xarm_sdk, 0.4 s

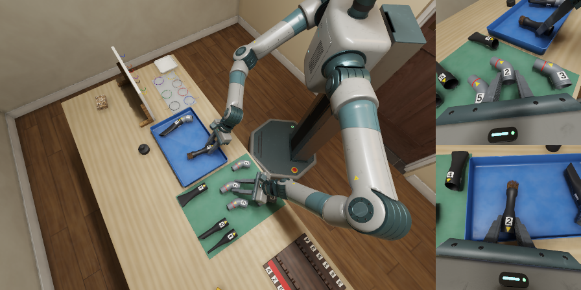R 557 340 24, 43 30 -85, 48 -87 -6, 36. L 398 525 26, 74 -12 -66, -16 -99 0, 36. Camera 449 768 995, 6 -42 -90, -99 -12 -1
right.set_servo_cartesian([556.9, 340.2, 24.5, -175.7, -31.4, 26.5])
right.set_gripper_position(236)
left.set_servo_cartesian([397.8, 525.3, 25.7, 180.0, -48.7, -9.0])
left.set_gripper_position(241)

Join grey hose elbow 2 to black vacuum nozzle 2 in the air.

right.set_servo_cartesian([559.9, 337.8, 73.1, -175.6, -31.3, 27.3])
right.set_gripper_position(172)
left.set_servo_cartesian([417.6, 482.7, 83.5, 179.8, -49.2, -7.9])
left.set_gripper_position(176)
